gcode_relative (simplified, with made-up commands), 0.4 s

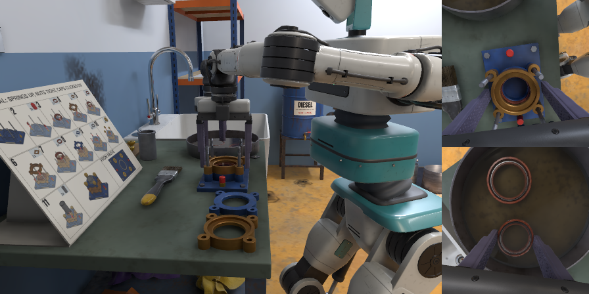R 370 -368 19, -1 0 -100, 85 53 0, 72. L 402 -40 48, 0 0 -100, -95 31 0, 106. Base. Camera 584 796 331, -19 -94 -27, -98 21 -2

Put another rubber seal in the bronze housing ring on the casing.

T1 G91 G1 X2.1 Y27.7 Z25.2 A-0.4 B-0.2 C3.5 S71.7
T2 G91 G1 X0.4 Y1.2 Z39.7
